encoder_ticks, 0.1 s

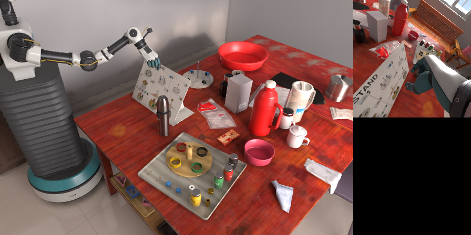R joints 66 3 54 -28 -91 62, 686 -339 320, 17 7 -98, 38 -92 0, 19, tips 15 23 124, 15 71 125, 6 44 74, -10 40 66, -22 39 60. Torso joints 341. Base. Camera 213 -1697 1124, 32 70 -64, 91 -41 0
2797,2077,2663,1729,1009,2749,19,15,23,124,15,71,125,6,44,74,-10,40,66,-22,39,60,341,0,0,2048

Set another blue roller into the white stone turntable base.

2798,2077,2662,1729,1009,2749,19,15,23,124,15,71,125,6,44,74,-10,40,66,-22,39,60,341,-29,-19,2056
